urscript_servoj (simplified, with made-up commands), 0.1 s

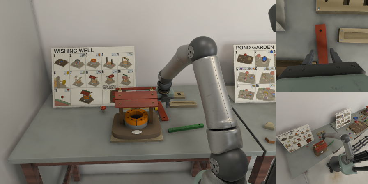R joints 46 32 0 102 -4 32 12, 432 -419 934, 15 -21 -97, -82 -58 0, 55. Torso joints 519. Camera 71 585 1611, 40 -78 -48, -89 -45 -1
servoj([0.8012, 0.5540, -0.0021, 1.7824, -0.0780, 0.5506, 0.2144])
rq_move(128)
set_torso([0.519])

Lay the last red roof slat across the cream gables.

servoj([0.7996, 0.5851, -0.0055, 1.7838, -0.0787, 0.5174, 0.2156])
